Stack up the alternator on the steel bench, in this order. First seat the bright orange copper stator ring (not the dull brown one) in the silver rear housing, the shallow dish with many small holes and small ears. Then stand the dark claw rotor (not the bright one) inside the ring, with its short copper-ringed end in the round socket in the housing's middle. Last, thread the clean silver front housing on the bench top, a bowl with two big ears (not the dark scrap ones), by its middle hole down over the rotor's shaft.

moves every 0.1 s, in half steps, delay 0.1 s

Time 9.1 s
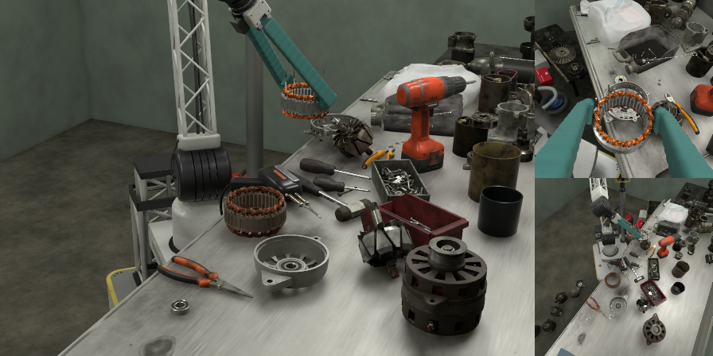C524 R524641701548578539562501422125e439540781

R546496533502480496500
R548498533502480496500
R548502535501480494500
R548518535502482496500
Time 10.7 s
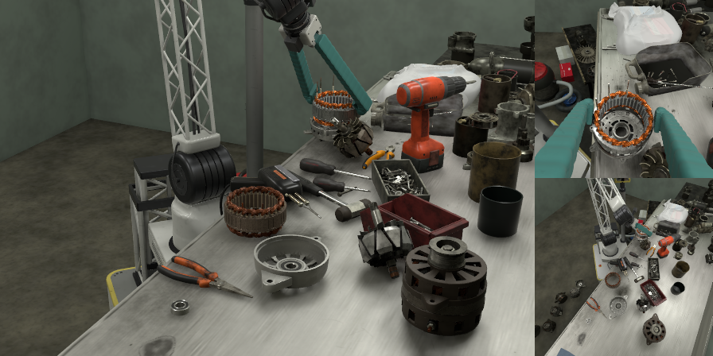C524 R545651716537576553582501442125e434536760

R500506500504500504500
R500506498
R500506496
R500504498
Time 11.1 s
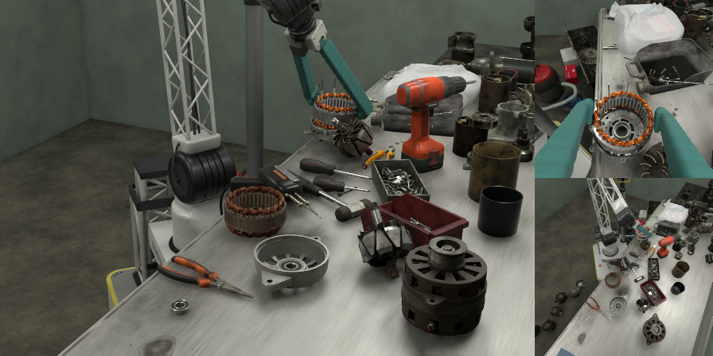C524 R546653716534576555582505443125e436535756

R500502498
R498502500
R496502500
R496502500
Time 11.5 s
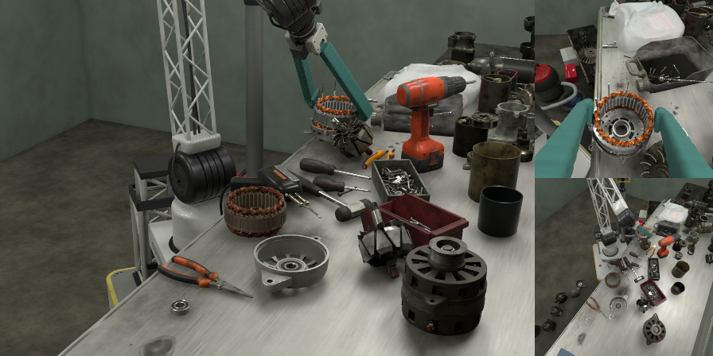C524 R546655716534576555582505443125e437535756

hold
R500500498498500502500
R500500498
R502500498500500498500
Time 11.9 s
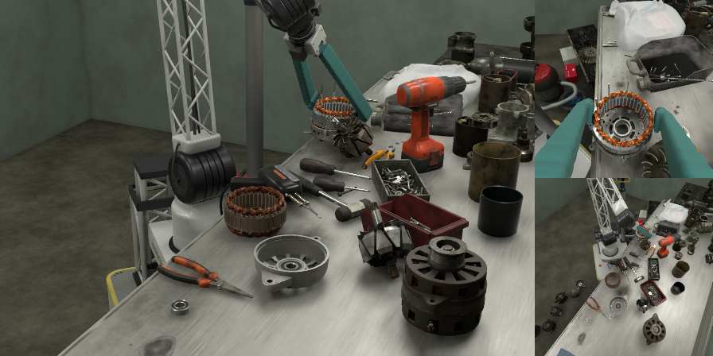C524 R545656716534577555582505442125e437535756

R502498498500500496500
R500500498498500496500
R498500500496500496500
R496502500495500494500
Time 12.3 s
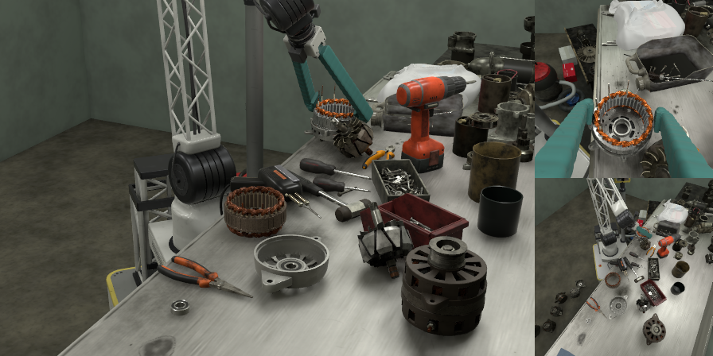C524 R546657716535576554582503443125e436535756

R496502500
R498502500
R498502500
hold
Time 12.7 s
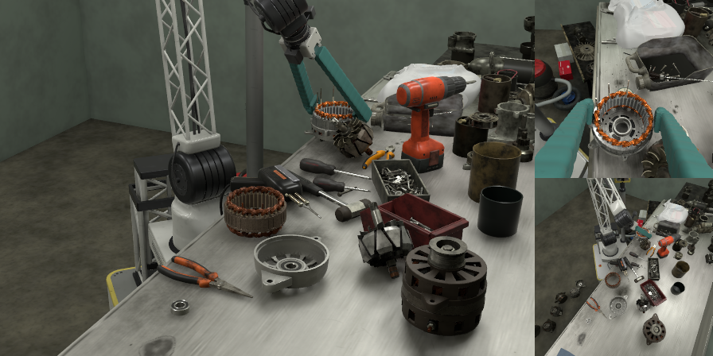C524 R545658716537576553582500442125e435535759

hold
R500502500500500500517
hold
R500500500
hold
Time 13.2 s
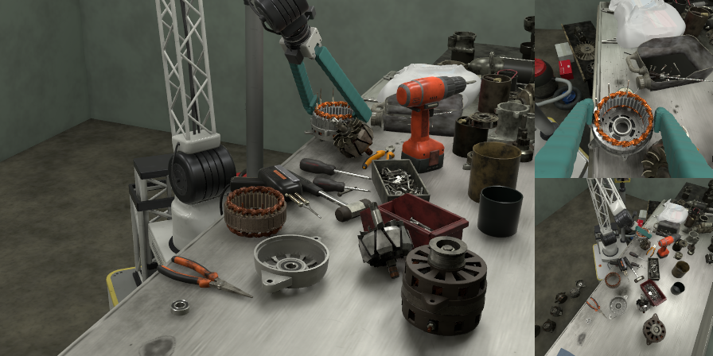C524 R545658716537577553582500443125e435535759

hold
hold
hold
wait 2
R500482500
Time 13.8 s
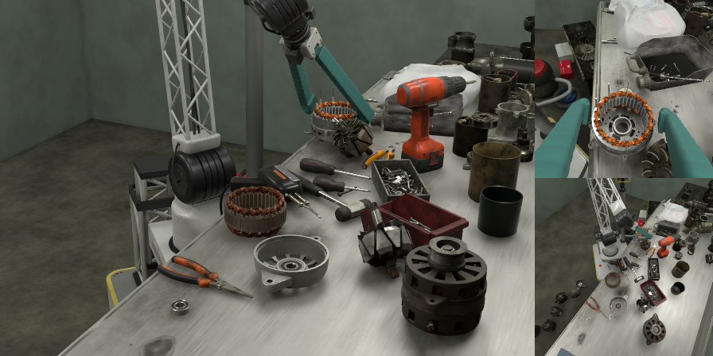C524 R545658716537577553582500443143e435535759

R498462500498498498500
R493440495483484488500
R489426489469466473500
R484436486456452464500
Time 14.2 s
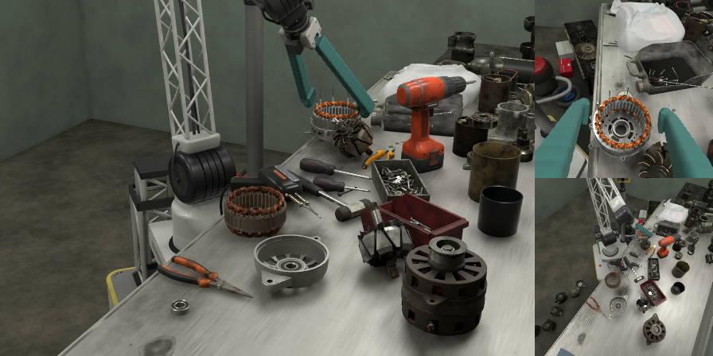C524 R545651715537578551584494446143e432536763

R484456482448444461460
R484466482444440462460
R484472478442440464460
R481476476442438468460
